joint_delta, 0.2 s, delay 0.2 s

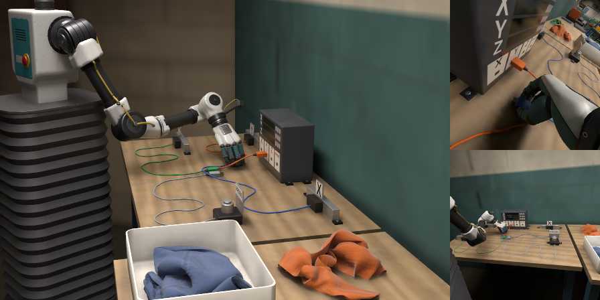R joints 16 20 81 -20 -94 106, 443 -485 18, 21 -7 -98, -32 -95 0, 21, tips 15 30 124, 21 65 126, 4 66 125, -13 60 122, -28 61 109. Torso joints 367. Base. Camera -925 -1976 641, 63 72 -28, 75 -66 -1

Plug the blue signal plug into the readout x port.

R535502517491418525485t502515496i499489497m500495499r500500500l500500500
